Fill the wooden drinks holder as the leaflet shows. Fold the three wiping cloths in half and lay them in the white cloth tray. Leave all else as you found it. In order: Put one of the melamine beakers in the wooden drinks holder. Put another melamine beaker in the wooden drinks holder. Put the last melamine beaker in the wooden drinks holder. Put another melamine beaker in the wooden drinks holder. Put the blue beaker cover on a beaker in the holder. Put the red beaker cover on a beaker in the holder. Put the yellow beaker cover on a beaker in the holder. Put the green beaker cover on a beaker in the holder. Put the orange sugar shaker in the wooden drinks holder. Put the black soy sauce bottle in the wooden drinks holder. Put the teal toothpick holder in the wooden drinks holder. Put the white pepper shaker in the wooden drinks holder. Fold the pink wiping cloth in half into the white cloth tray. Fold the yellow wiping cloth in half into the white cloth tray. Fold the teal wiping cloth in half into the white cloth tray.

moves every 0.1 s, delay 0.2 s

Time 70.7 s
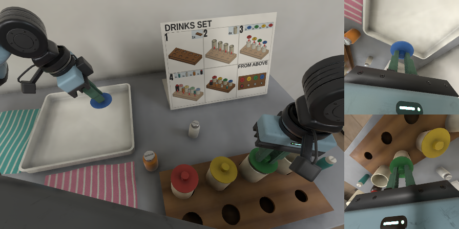C551 R554591290500600500402500521016e623546258 L445587334527595515453500588016e368545282 E512552

R500505500
R500505500
R500505500
R500505500
R500500500
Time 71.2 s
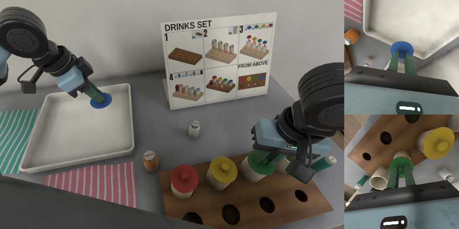C551 R554593290500600500402500521016e623547257 L445587334527595515453500588016e368545283 E512552

hold
hold
hold
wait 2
R500500500500500500524
hold
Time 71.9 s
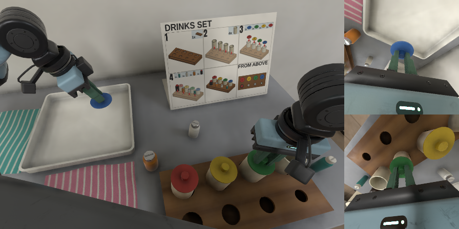C551 R554593290500600500402500521016e623547257 L445587334527595515453500588016e368545282 E512552

hold
hold
hold
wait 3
R500495500
R500489501501500500506
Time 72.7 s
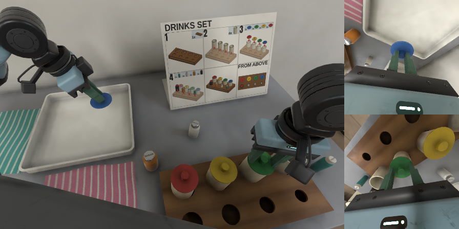C551 R554593290500600500402500521040e623547257 L445587334527595515453500588016e368545282 E512552

R501483505
R502479509500500499517
R503480516
R504483521500500500509
R504489518
